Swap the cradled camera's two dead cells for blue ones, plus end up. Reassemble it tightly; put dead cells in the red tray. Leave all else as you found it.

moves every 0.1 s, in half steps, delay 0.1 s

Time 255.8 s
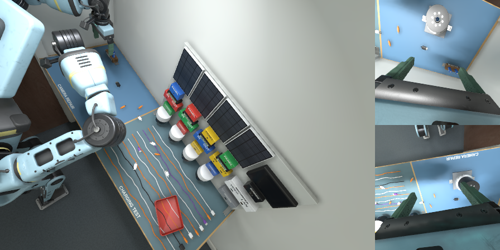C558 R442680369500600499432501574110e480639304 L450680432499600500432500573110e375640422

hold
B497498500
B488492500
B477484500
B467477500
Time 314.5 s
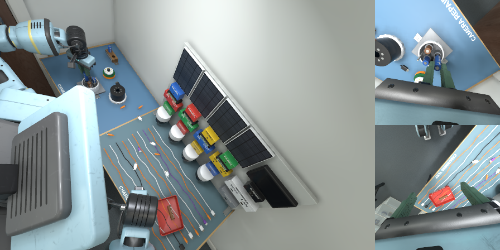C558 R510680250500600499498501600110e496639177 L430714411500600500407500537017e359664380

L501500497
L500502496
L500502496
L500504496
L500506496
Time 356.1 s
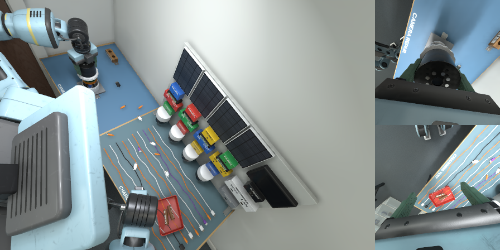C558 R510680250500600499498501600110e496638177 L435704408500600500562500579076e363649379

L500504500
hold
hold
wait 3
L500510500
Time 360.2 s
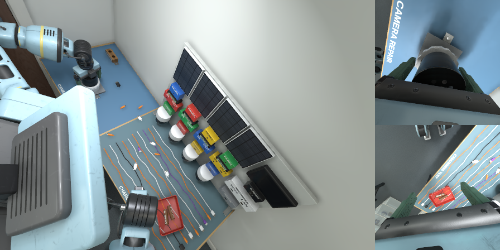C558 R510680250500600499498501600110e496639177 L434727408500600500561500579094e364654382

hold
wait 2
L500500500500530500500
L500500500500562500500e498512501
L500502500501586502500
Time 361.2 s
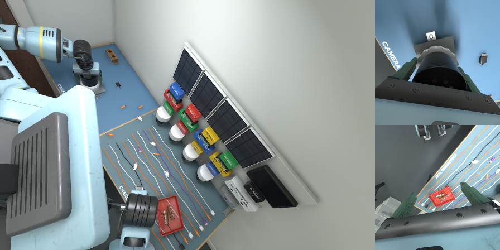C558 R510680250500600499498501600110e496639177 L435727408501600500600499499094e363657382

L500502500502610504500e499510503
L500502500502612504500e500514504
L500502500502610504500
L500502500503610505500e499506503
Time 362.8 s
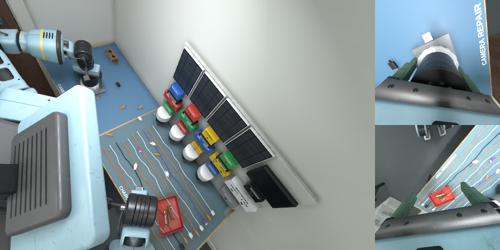C558 R510680250499600499498501600110e496639177 L435728408499600500401499512094e362665383

hold
hold
L500500500500498500511
L500500500499492498500
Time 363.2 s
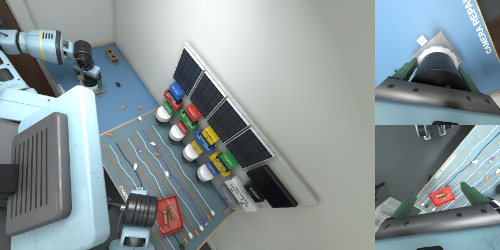C558 R510680250500600499498501600110e496639177 L435728408500600500403500524094e362664383

L500500500499466498500
L500500500500436500500e497500499
L500500500500412500500
L500500500499400498500e500498500
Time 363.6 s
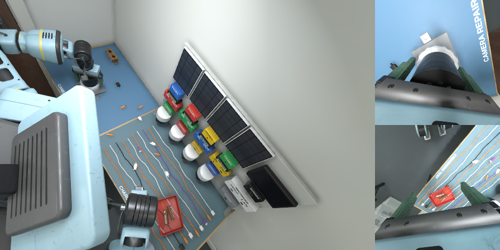C558 R510680250500600499498501600110e496639177 L434728408500600500401500490105e362664383

L500500500499394498500
L500500500499392498500e499492498
L500500500499390498500e499496498
L501500502501390497500
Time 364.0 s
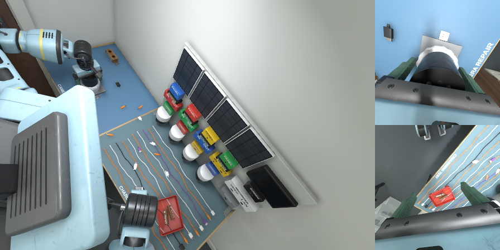C558 R510680250500600499498501600110e496639177 L434728408500600500438500421105e362663383

L501500502502392499500e503492501
L500500500500392500500
L502498499499392498500e503494501
L500498500499390498500
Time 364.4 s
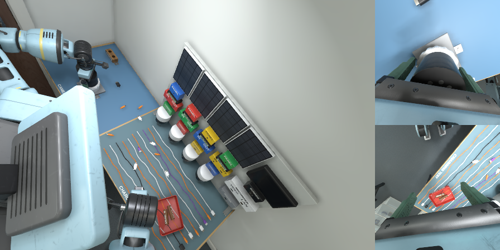C558 R510680250500600499498501600110e496639177 L435728409500600500516500401105e363660383

L500500500499390498500e499494498
L500500500499390498500
L500500500499392498500e502492499
L500500500500392500500e500494500
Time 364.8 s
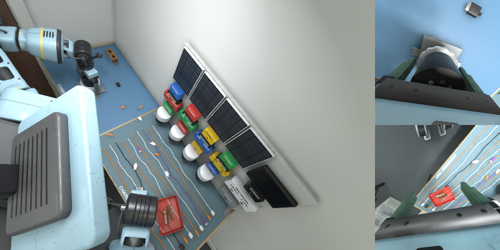C558 R510680250500600499498501600110e496639177 L435728409500600500584500445105e363658383

L500500500500392500500
L500500500499392498500e502490499
L500500500501390497500
L500500500500394500500e503492501
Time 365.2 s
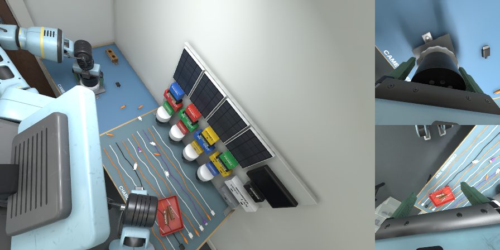C558 R510680250500600499498501600110e496639177 L435728409500600500597500524105e364656382

L500500500500406500500
L500500500499422498500
L500500500499454498500
hold
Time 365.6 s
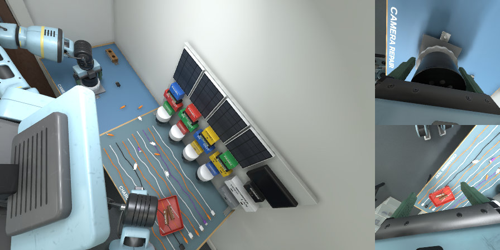C558 R510680250500600499498501600110e496639177 L435728409500600500563500578105e364654382

hold
L500500500500500500477
hold
hold
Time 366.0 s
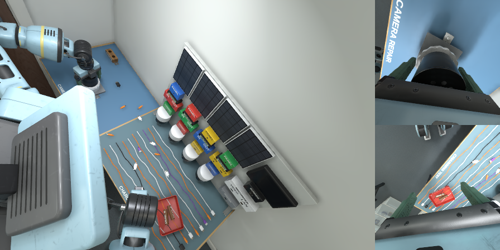C558 R510680250500600499498501600110e496639177 L435728409500600500561500579096e364654382

hold
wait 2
L500500500500530500500e498510501
L500500500501562502500
L500500500501586502500e499514503
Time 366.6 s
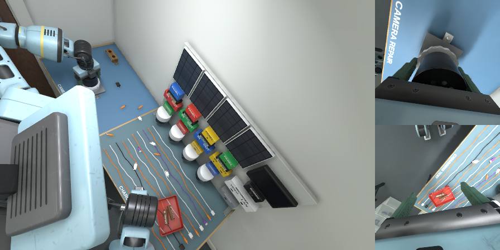C558 R510680250500600499498501600110e496639177 L434728408500600500572500569094e364655382

L500500500501602502500
L500500500501610502500e498512501
L500500500501610502500
L500500500501610502500e498510501
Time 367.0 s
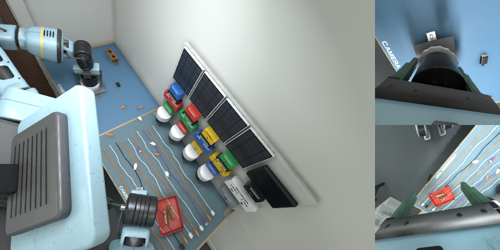C558 R510680250500600499498501600110e496639177 L435728408500600500600500499094e363658382

L500500500501610502500
L500500500502610504500e502510504
L500500500502610504500
L500500500502610504500e502510504
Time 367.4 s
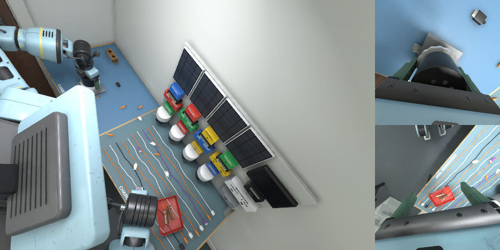C558 R510680250500600499498501600110e496639177 L435728408501600500567499426094e363660382

L500500500502610504500
L500500500504612503500e501506502
L500500500505610502500e501510502
L500500500505610502500
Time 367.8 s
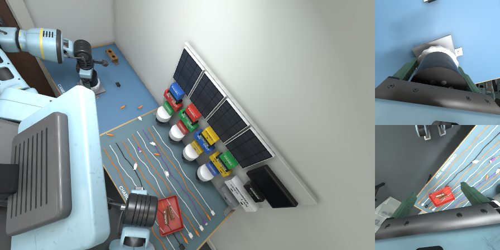C558 R510680250500600499498501600110e496639177 L435728408500600498489498401094e363662383

L500500500505610502500e497508499
L501500502504612500500
L501500502504612498500e496508497
L500500500502610499500e494510497
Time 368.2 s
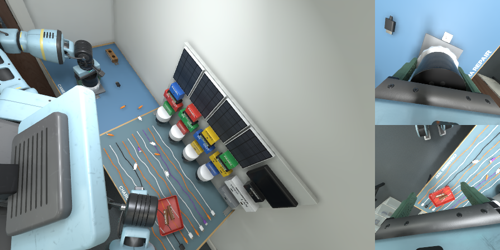C558 R510680250499600499498501600110e496639177 L435728408499600499426499433094e363663383

L500500500502606499500
L500500500502594499500e496506497
L500500500502574499500
L500500500502542499500
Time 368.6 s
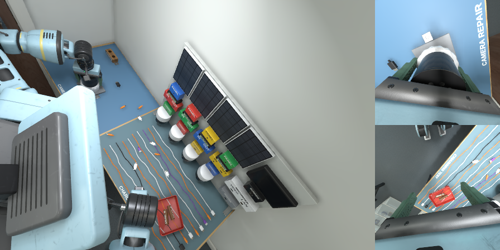C558 R510680250500600499498501600110e496638177 L435728408499600500401499512094e362664383

hold
hold
L500500500499498498511
L500500500499492498500
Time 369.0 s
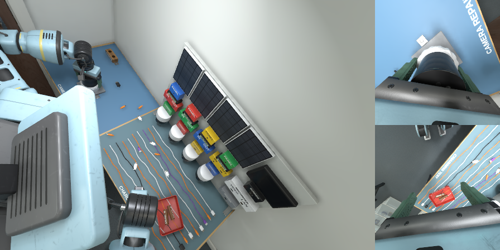C558 R510680250500600499498501600110e496638177 L435728408500600500403500524094e362664383

L500500500500466500500e497504499
L500500500500436500500
L503500501499412498500e500498500
L500500500499398498500
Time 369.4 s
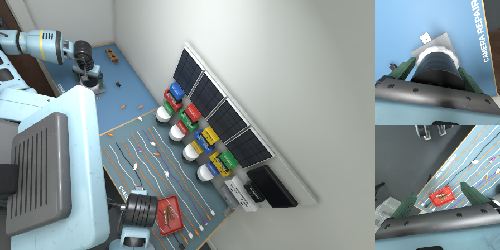C558 R510680250500600499498501600110e496639177 L435728408500600500401500490105e362664383

L500500500499394498500e503494501
L500500500499392498500
L500500500501390497500e502496499
L500500500500392500500
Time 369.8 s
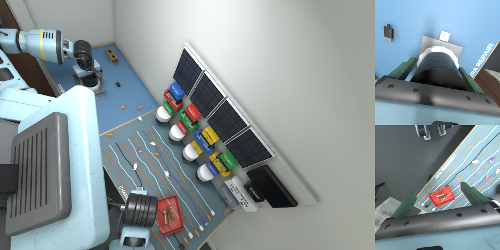C558 R510680250500600499498501600110e496639177 L435728409500600500439500421105e362662383

L500500500500392500500e500494500
L500500500499392498500
L500498500499390498500e499496498
L500498500499392498500
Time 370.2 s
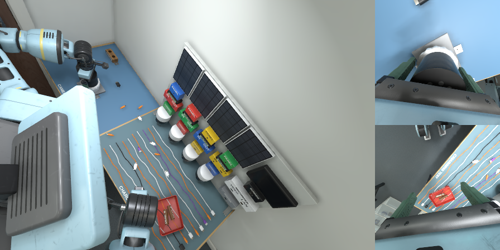C558 R510680250500600499498501600110e496639177 L435728408500600500516500401105e363661383

L500500500502392499500e503496501
L500500500500390500500
L500500500499390498500e502490499
L500500500499392498500
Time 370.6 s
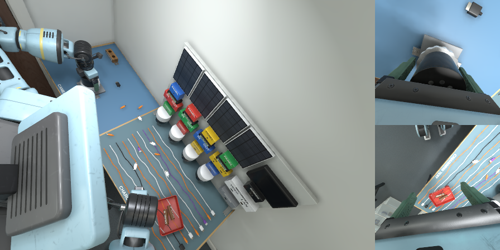C558 R510680250500600499498501600110e496639177 L435728408500600500584500445105e363659383

L500500500499392498500e502492499
L500500500500392500500
L500500500500392500500e503492501
L500500500499394498500
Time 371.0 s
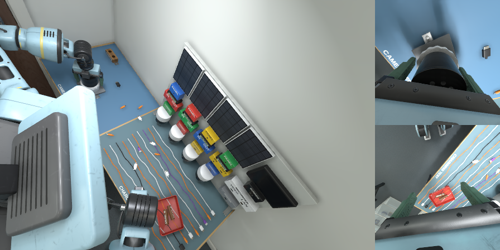C558 R510680250500600499498501600110e496639177 L434728408500600500597500524105e364657383

L500500500501406497500e501490497
L500500500500422500500
L500500500500456500500
L500500500500484500500
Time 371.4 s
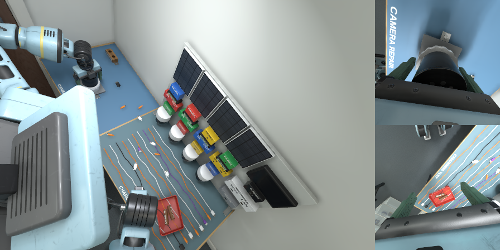C558 R510680250500600499498501600110e496639177 L435728408500600500563500578105e364654382

Le498506501
L500500500500502500477
L500500500500502500500
hold
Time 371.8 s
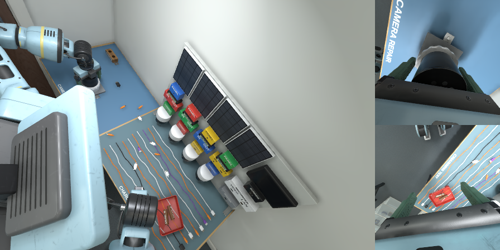C558 R510680250500600499498501600110e496638177 L434728408500600500561500579094e364655382

hold
hold
hold
L500500500500528500500
L500500500500560500500e497508499
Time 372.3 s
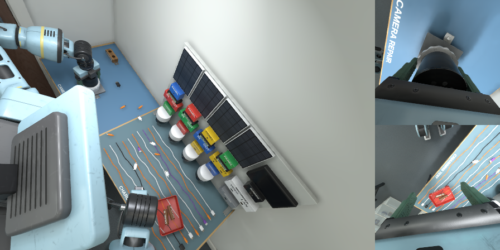C558 R510680250500600499498501600110e496638177 L434728408500600500568500574093e364655382

L500500500501580502500
L500500500501592502500e498512501
L500500500501598502500
L500500500501598502500e498510501
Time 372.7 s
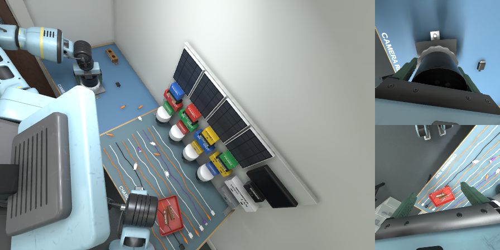C558 R510680250500600499498501600110e496639177 L435728408500600500599500516093e363657382

L500500500501598502500
L500502500499598503500e499508503
L500500500500598504500e500512504
L500500500502598504500
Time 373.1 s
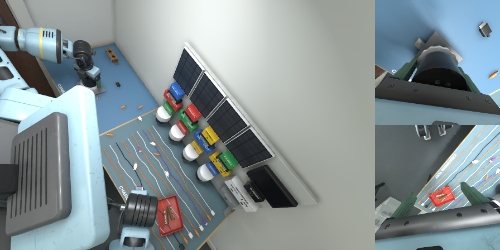C558 R510680250500600499498501600110e496639177 L435728408501600500584499445093e363660382

L500500500502600504500e502506504
L500500500502600504500
L500500500505598504500e501502502
L500500500504598503500e501506502
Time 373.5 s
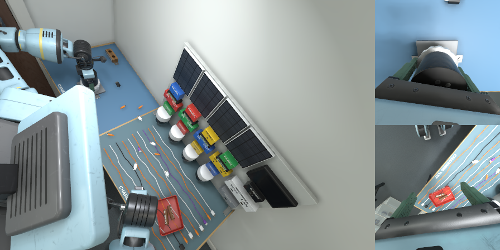C558 R510680250500600499498501600110e496639177 L435728408501600499524499403093e363661383

L501500502504600503500
L501500502504598503500e502508504
L501500502504586500500
L500500500504576500500
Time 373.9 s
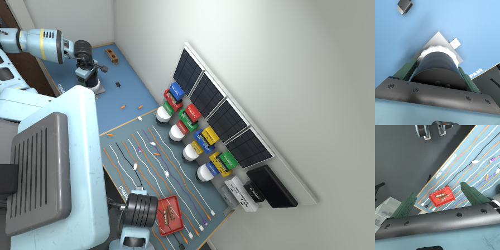C558 R510680250500600499498501600110e496638177 L434728408500600499455499411093e363663383

L500500500504576500500e499504498
L500500500504580500500
L500500500502574499500e496508497
L500500500502562499500
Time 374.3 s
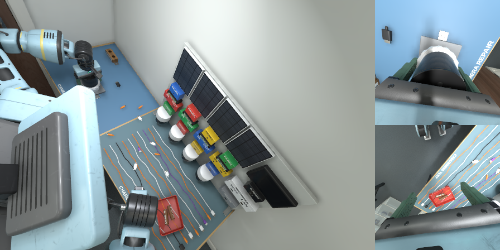C558 R510680250500600499498501600110e496639177 L434729408499600500414499450093e363663383

L500500500502550499500
L500500500502540499500
L500500500501532497500e496508497
L500500500501528497500
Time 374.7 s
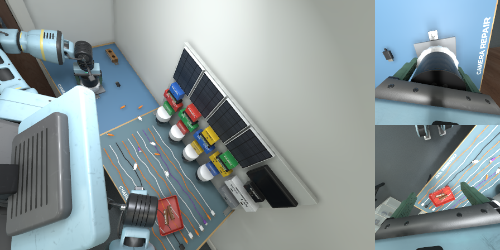C558 R510680250500600499498501600110e496638177 L434729408499600500402499479093e363664383

L500500500501522497500
L500500500502518499500
L500500500500512500500
L500500500500508500500
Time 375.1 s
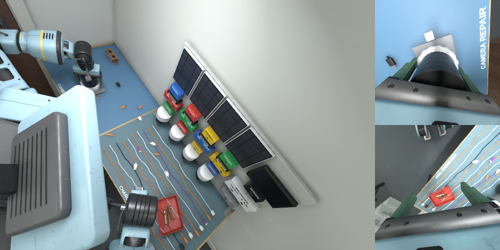C558 R510680250500600499498501600110e496638177 L435729409500600500400500491093e362664383

L500500500500506500500
L500500500500506500500
L500500500500506500500
L500500500500506500500
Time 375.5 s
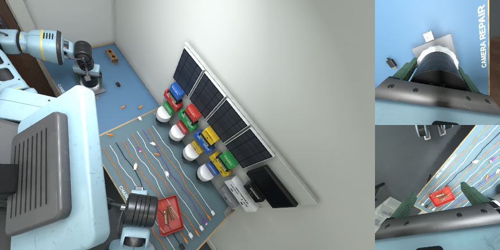C558 R510680250500600499498501600110e496638177 L435729409500600500400500493093e362664383

L500500500500506500500
L500500500500506500500
L500500500500506500500
L500500500500506500500
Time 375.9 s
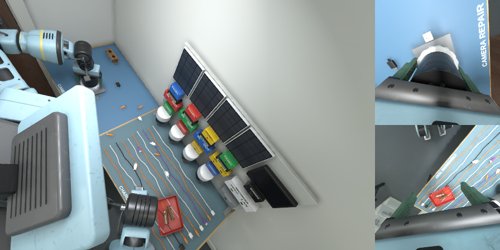C558 R510680250500600499498501600110e496638177 L435729409500600500400500496093e362664383

L500500500500506500500
L500500500500508500500
L500500500500510500500
L500500500500512500500e497508499
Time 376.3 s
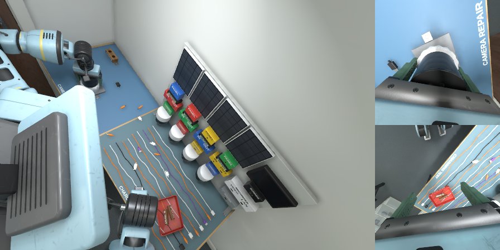C558 R510680250500600499498501600110e496638177 L435729409500600500400500500093e362663383

L500500500500514500500
L500500500500500500500
hold
hold
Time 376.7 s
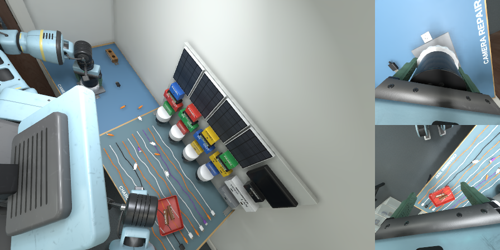C558 R510680250500600499498501600110e496639177 L435729409500600500400500502093e362664383

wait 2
L500500500500498500515
hold
L499498498
L500484500
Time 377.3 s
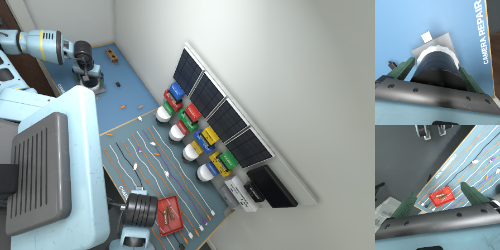C558 R510680250500600499498501600110e496639177 L434728409500600500400500501108e362664383

L500464500
L500434500
L502406499e501482497
L504394495e505484502
